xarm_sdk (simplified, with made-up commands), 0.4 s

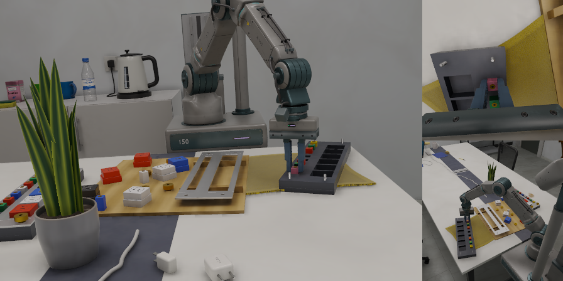R 607 245 45, 0 0 -100, -36 -93 0, 17. Base. Camera 1643 87 355, -97 -4 -22, -3 100 -7
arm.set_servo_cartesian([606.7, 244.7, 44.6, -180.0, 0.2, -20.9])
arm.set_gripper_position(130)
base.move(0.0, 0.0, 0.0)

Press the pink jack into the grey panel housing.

arm.set_servo_cartesian([606.8, 244.9, 47.4, -180.0, 0.2, -20.9])
arm.set_gripper_position(207)
base.move(-0.2, 0.0, 0.0)
